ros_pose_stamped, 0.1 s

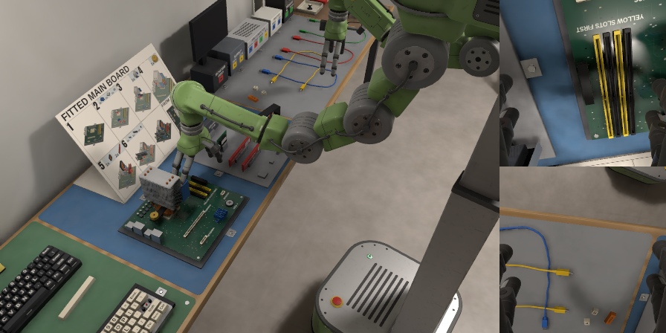R 477 -237 160, 0 0 -100, -34 94 0, 126, tips 18 -74 147, 18 74 147, -18 74 147, -18 -74 147. L 553 353 52, 1 0 -100, 2 100 0, 126, tips 17 73 146, 18 -74 147, -18 -74 146, -18 74 147. Base. Camera -146 958 930, 46 -56 -69, -78 -63 -2
right_pose: {position: {x: 0.4766, y: -0.2374, z: 0.1604}, orientation: {x: 0.175, y: -0.985, z: 0.001, w: 0.000}}
right_gripper: {position: 0.1261}
right_thumb: {thumb_x: 0.0184, thumb_y: -0.0738, thumb_z: 0.1467}
right_index: {index_x: 0.0184, index_y: 0.0736, index_z: 0.1467}
right_middle: {middle_x: -0.0184, middle_y: 0.0736, middle_z: 0.1467}
right_ring: {ring_x: -0.0184, ring_y: -0.0736, ring_z: 0.1467}
left_pose: {position: {x: 0.5531, y: 0.3535, z: 0.0524}, orientation: {x: 0.008, y: 1.000, z: 0.002, w: 0.003}}
left_gripper: {position: 0.1261}
left_thumb: {thumb_x: 0.0172, thumb_y: 0.0733, thumb_z: 0.1464}
left_index: {index_x: 0.0184, index_y: -0.0738, index_z: 0.1466}
left_middle: {middle_x: -0.0184, middle_y: -0.0738, middle_z: 0.1464}
left_ring: {ring_x: -0.0184, ring_y: 0.0744, ring_z: 0.1468}
base: {forward: 0.0000, left: 0.0000, turn_left: 0.000}

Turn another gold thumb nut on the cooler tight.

right_pose: {position: {x: 0.4778, y: -0.2363, z: 0.1601}, orientation: {x: 0.175, y: -0.985, z: 0.001, w: 0.001}}
left_pose: {position: {x: 0.5786, y: 0.3541, z: 0.0530}, orientation: {x: 0.004, y: 1.000, z: 0.001, w: 0.000}}
left_thumb: {thumb_x: 0.0192, thumb_y: 0.0743, thumb_z: 0.1464}
left_index: {index_x: 0.0184, index_y: -0.0747, index_z: 0.1462}
left_middle: {middle_x: -0.0184, middle_y: -0.0736, middle_z: 0.1463}
base: {forward: -0.0005, left: 0.0001, turn_left: 0.000}
